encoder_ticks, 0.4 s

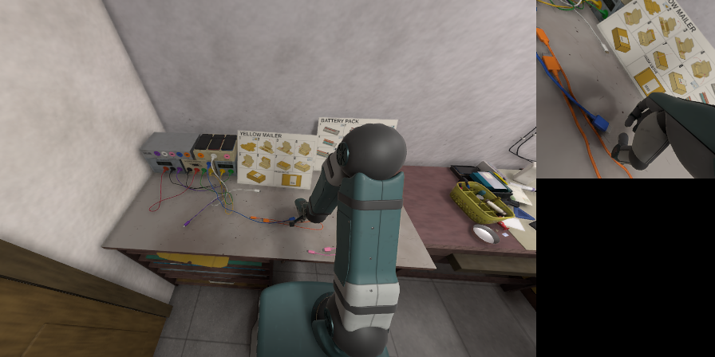R joints -5 30 140 -28 -10, 472 42 16, 3 -10 -99, 98 21 1, 7, tips 18 31 104, 18 62 106, 6 43 72. Torso joints 625. Base. Camera 19 176 757, 68 3 -74, 4 -100 0
1996,2384,3644,1734,1937,7,18,31,104,18,62,106,6,43,72,625,0,0,2048

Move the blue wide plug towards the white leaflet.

1962,2422,3645,1697,1955,11,18,28,106,18,66,107,6,43,74,626,0,0,2048
